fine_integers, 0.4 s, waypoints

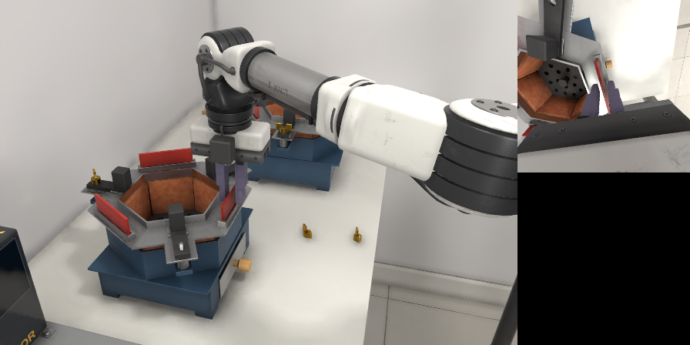R 741 -176 961, 0 0 -100, -87 50 0, 16. Base. Camera 849 461 1369, -20 -84 -50, -97 23 0
74139,-17597,96101,-15710,27200,-49,1596,0,0,0

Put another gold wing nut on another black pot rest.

72902,-18361,100666,-15677,27178,30,3396,15,-40,-3
